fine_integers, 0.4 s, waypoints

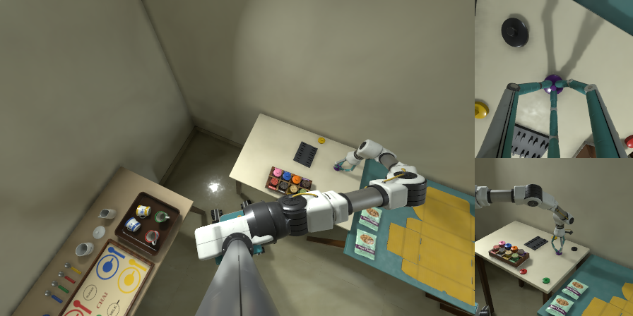R 220 -765 23, 0 0 -100, -71 70 0, 10, tips 0 -11 200, 8 5 200, -12 6 200. Base. Camera 31 -28 1142, 35 -8 -93, -25 -97 -1
22012,-76471,2267,12102,-28967,16,1003,0,-1110,19987,804,497,19974,-1206,648,19957,0,0,0

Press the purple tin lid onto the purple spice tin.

20819,-70406,6409,11313,-29278,17,0,0,362,19477,-911,-507,19139,523,-350,19133,1,4,2
